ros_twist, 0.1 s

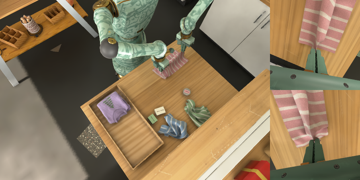R 526 -111 61, 22 7 -97, 97 7 22, 2. L 505 111 66, 22 -3 -97, -97 -8 -22, 2. Base. Camera 815 -543 1011, -28 20 -94, 61 79 -1

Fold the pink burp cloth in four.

right_twist: {linear: {x: -0.048, y: -0.013, z: -0.045}, angular: {x: 0.00, y: -0.15, z: 0.01}}
right_gripper: {position: 0.001}
left_twist: {linear: {x: -0.058, y: -0.005, z: -0.056}, angular: {x: 0.02, y: -0.12, z: -0.01}}
left_gripper: {position: 0.000}
cmd_vel: {linear: {x: 0.000, y: 0.000}, angular: {z: 0.00}}
